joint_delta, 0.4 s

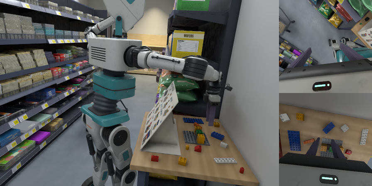R joints 95 92 -108 107 -97 76 -116, 353 -505 88, 3 -4 -100, -74 -67 1, 50. L joints 139 66 -90 121 133 -115 66, 270 279 410, 0 0 -100, 0 -100 0, 128. Torso joints 396. Base. Camera -581 -958 520, 63 72 -29, 76 -65 5

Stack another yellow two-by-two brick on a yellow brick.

R501298464333523443543500 L500500499500500500500500 B500500500
